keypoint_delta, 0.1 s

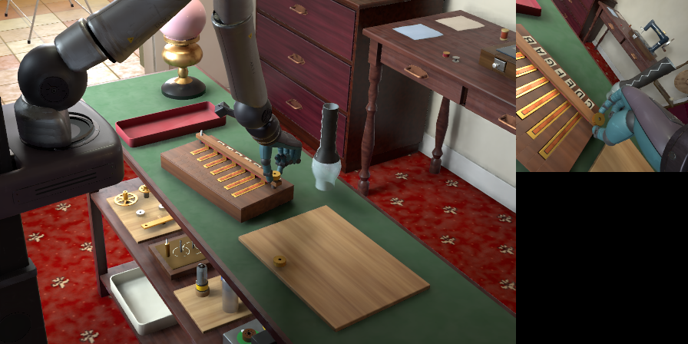R 55 857 1446, 0 100 0, 57 0 82, 15, tips 14 25 124, 15 67 125, 6 44 73, -10 41 65, -21 40 59. Base. Camera 940, 1 51 86, 100 -2 0

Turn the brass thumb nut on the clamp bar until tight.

R500500500498500497503500504t492499500i508501500m500500500r500500499l500500500 B500500500
